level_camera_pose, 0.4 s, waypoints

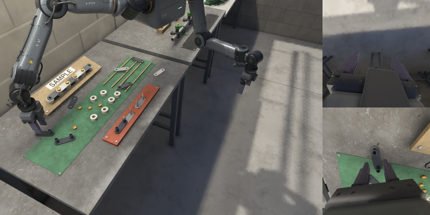R -537 821 683, 6 100 -3, 4 2 100, 40. L 522 903 1080, 0 100 0, -65 0 -76, 94. Base. Camera 1726, 1 71 71, 100 -2 0
R366705421506600497504502600040 L630726520500600500435500424094 B500500500

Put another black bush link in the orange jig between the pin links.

R366715421505600497504502600040
